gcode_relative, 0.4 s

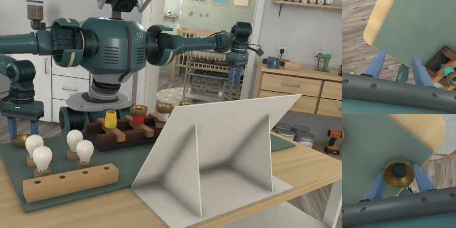R 296 -423 29, 0 0 -100, -70 -71 0, 57. L 362 386 190, 0 0 -100, 34 -94 1, 56. Base. Camera 1290 -630 444, -76 58 -30, 58 81 10

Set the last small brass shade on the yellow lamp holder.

T1 G91 G1 X1.9 Y5.9 Z11.8 A0.0 B0.0 C0.0 S46.1
